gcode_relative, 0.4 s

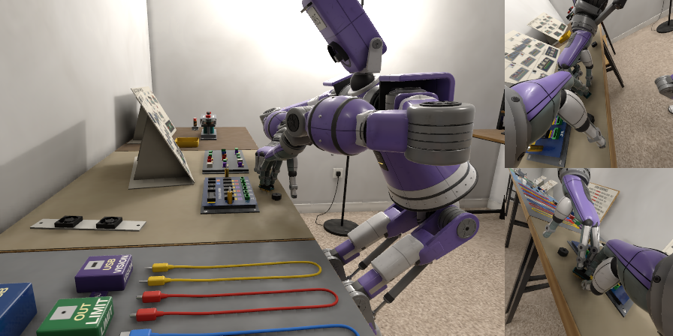R 413 46 19, 22 33 -92, 66 64 39, 2, tips 15 34 123, 17 56 124, 7 45 63, -10 43 56. L 383 127 32, 1 -2 -100, -36 93 -2, 96, tips 15 12 123, 21 -106 124, 4 -105 126, -13 -107 122. Base. Camera 565 965 317, -11 -96 -26, -99 12 1

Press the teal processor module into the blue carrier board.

T1 G91 G1 X0.0 Y-1.6 Z6.5 A0.0 B0.0 C0.0 S8.9
